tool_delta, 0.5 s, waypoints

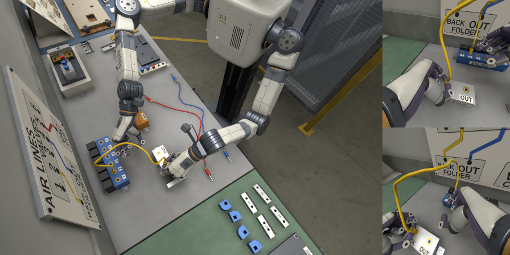R -180 728 322, 42 76 -49, -75 0 -66, 15, tips 17 26 107, 17 68 108, 6 44 74, -10 40 66, -21 39 59. L -73 787 300, -56 77 30, 47 0 88, 2, tips 20 -34 107, 19 -57 109, 6 -45 62, -10 -43 56, -22 -42 51. Base. Camera 842, 3 86 51, 100 -4 0

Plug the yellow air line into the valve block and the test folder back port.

R499501500500500500499t500500500i500501500m500500500r500500500l500500499 L501501500500500500498t500477485i505522483m500500500r500500500l501500500 B500500500
